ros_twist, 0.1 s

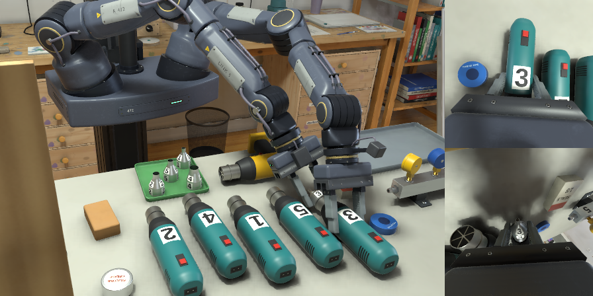R 687 143 30, 59 22 -78, 12 93 35, 35. L 789 130 29, 48 -19 -86, -13 -98 14, 55. Camera 1245 -460 574, -74 47 -48, 52 85 4

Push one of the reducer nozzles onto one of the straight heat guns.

right_twist: {linear: {x: -0.031, y: 0.007, z: 0.000}, angular: {x: 0.00, y: 0.00, z: 0.00}}
right_gripper: {position: 0.020}
left_twist: {linear: {x: 0.000, y: 0.000, z: 0.000}, angular: {x: 0.00, y: 0.00, z: 0.00}}
left_gripper: {position: 0.040}
